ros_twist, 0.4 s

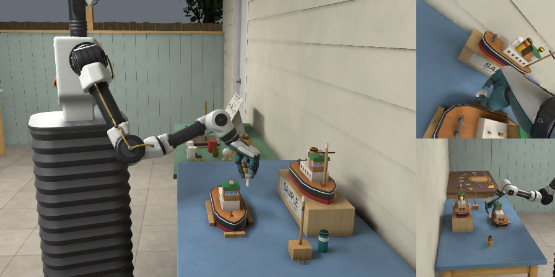R 508 -408 103, 1 -1 -100, 91 -42 1, 6, tips 15 32 124, 16 60 125, 7 45 62, -11 43 56, -22 42 50. Base. Camera -97 -1679 577, 33 91 -24, 94 -34 1

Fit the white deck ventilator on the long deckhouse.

twist: {linear: {x: -0.038, y: -0.012, z: 0.020}, angular: {x: -0.01, y: -0.01, z: 0.71}}
gripper: {position: 0.000}
thumb: {thumb_x: 0.000, thumb_y: 0.000, thumb_z: 0.000}
index: {index_x: 0.000, index_y: 0.000, index_z: 0.000}
middle: {middle_x: 0.000, middle_y: 0.000, middle_z: 0.000}
ring: {ring_x: 0.000, ring_y: 0.000, ring_z: 0.000}
little: {little_x: 0.000, little_y: 0.000, little_z: 0.000}
cmd_vel: {linear: {x: 0.000, y: 0.000}, angular: {z: 0.000}}
